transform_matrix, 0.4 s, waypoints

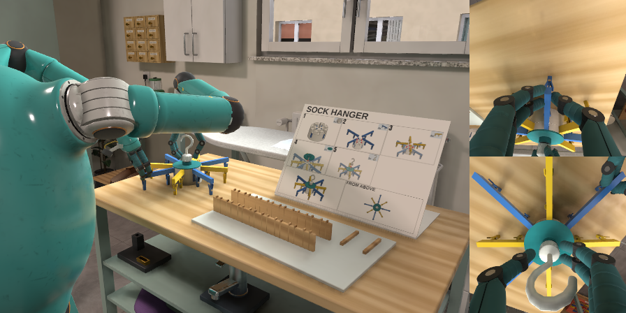R 521 -254 94, 1 1 -100, -3 100 1, 37, tips 0 -28 145, 12 27 147, -12 26 146. L 414 -140 56, 19 -29 -94, 72 69 -7, 6, tips 0 12 145, 12 -11 146, -12 -11 146. Base. Camera -675 -609 453, 95 15 -28, 16 -99 0
right matrix: -1.000 -0.027 0.005 0.521 -0.027 1.000 0.010 -0.254 -0.005 0.010 -1.000 0.094; gripper: 0.037; thumb: 0.000 -0.028 0.145; index: 0.012 0.027 0.147; middle: -0.012 0.026 0.146
left matrix: -0.668 0.720 0.186 0.414 0.663 0.690 -0.290 -0.140 -0.337 -0.070 -0.939 0.056; gripper: 0.006; thumb: 0.000 0.012 0.145; index: 0.012 -0.011 0.146; middle: -0.012 -0.011 0.146
base: 0.000 0.000 0.000

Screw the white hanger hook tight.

right matrix: -0.625 -0.781 0.004 0.522 -0.781 0.625 0.009 -0.252 -0.010 0.003 -1.000 0.094; thumb: 0.000 -0.028 0.146; index: 0.012 0.027 0.146
left matrix: -0.668 0.720 0.186 0.414 0.663 0.690 -0.290 -0.140 -0.337 -0.071 -0.939 0.056; gripper: 0.000; thumb: 0.000 0.005 0.142; index: 0.012 -0.006 0.144; middle: -0.012 -0.004 0.143
